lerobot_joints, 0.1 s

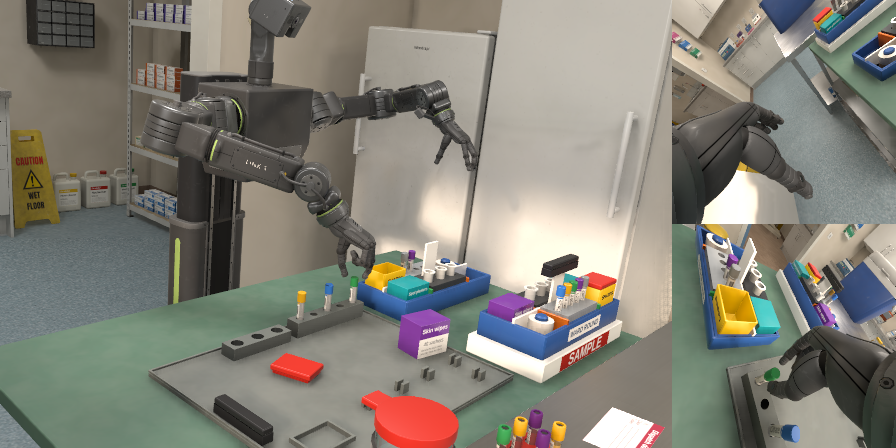R joints 101 63 -114 96 94 -39 0, 569 -287 100, 0 0 -100, 86 52 0, 16, tips 13 19 105, 13 59 106, 5 36 63, -8 34 55, -18 32 50. L joints 128 87 -113 123 78 -72 37, 456 358 230, 0 0 -100, -100 0 0, 81, tips 13 10 103, 18 -89 104, 3 -90 105, -11 -90 102, -24 -88 86. Torso joints 726. Base. Camera 1240 -1399 552, -53 81 -27, 82 57 9
{"right_j1.pos": 101.4, "right_j2.pos": 62.9, "right_j3.pos": -114.0, "right_j4.pos": 95.7, "right_j5.pos": 94.0, "right_j6.pos": -38.6, "right_j7.pos": 0.2, "right_grip.pos": 19, "right_thumb_x.pos": 12.6, "right_thumb_y.pos": 19.3, "right_thumb_z.pos": 104.7, "right_index_x.pos": 12.8, "right_index_y.pos": 58.9, "right_index_z.pos": 105.9, "right_middle_x.pos": 5.2, "right_middle_y.pos": 36.2, "right_middle_z.pos": 62.8, "right_ring_x.pos": -8.0, "right_ring_y.pos": 33.9, "right_ring_z.pos": 55.2, "right_little_x.pos": -17.5, "right_little_y.pos": 32.4, "right_little_z.pos": 50.2, "left_j1.pos": 128.2, "left_j2.pos": 87.1, "left_j3.pos": -113.1, "left_j4.pos": 122.6, "left_j5.pos": 77.9, "left_j6.pos": -71.6, "left_j7.pos": 37.5, "left_grip.pos": 100, "left_thumb_x.pos": 12.6, "left_thumb_y.pos": 10.4, "left_thumb_z.pos": 103.3, "left_index_x.pos": 17.7, "left_index_y.pos": -89.1, "left_index_z.pos": 104.2, "left_middle_x.pos": 3.4, "left_middle_y.pos": -89.6, "left_middle_z.pos": 105.2, "left_ring_x.pos": -10.5, "left_ring_y.pos": -90.1, "left_ring_z.pos": 102.1, "left_little_x.pos": -23.7, "left_little_y.pos": -87.9, "left_little_z.pos": 85.7, "t1.pos": 726.2, "forward.pos": 0.0, "left.pos": 0.0, "turn_left.pos": 0.0}

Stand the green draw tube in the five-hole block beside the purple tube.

{"right_j1.pos": 100.0, "right_j2.pos": 62.4, "right_j3.pos": -114.4, "right_j4.pos": 95.4, "right_j5.pos": 92.5, "right_j6.pos": -37.0, "right_j7.pos": 0.8, "right_grip.pos": 10, "right_thumb_x.pos": 12.6, "right_thumb_y.pos": 24.5, "right_thumb_z.pos": 104.7, "right_index_x.pos": 12.8, "right_index_y.pos": 51.9, "right_index_z.pos": 105.9, "right_middle_x.pos": 5.1, "right_middle_y.pos": 36.1, "right_middle_z.pos": 63.5, "right_ring_x.pos": -8.1, "right_ring_y.pos": 33.4, "right_ring_z.pos": 55.4, "right_little_x.pos": -17.3, "right_little_y.pos": 32.5, "right_little_z.pos": 50.3, "left_j1.pos": 128.2, "left_j2.pos": 87.1, "left_j3.pos": -113.1, "left_j4.pos": 122.6, "left_j5.pos": 77.9, "left_j6.pos": -71.6, "left_j7.pos": 37.5, "left_grip.pos": 100, "left_thumb_x.pos": 12.6, "left_thumb_y.pos": 10.4, "left_thumb_z.pos": 103.3, "left_index_x.pos": 17.7, "left_index_y.pos": -89.1, "left_index_z.pos": 104.2, "left_middle_x.pos": 3.4, "left_middle_y.pos": -89.6, "left_middle_z.pos": 105.2, "left_ring_x.pos": -10.5, "left_ring_y.pos": -90.1, "left_ring_z.pos": 102.1, "left_little_x.pos": -23.7, "left_little_y.pos": -87.9, "left_little_z.pos": 85.7, "t1.pos": 726.2, "forward.pos": 0.0, "left.pos": 0.0, "turn_left.pos": 0.0}
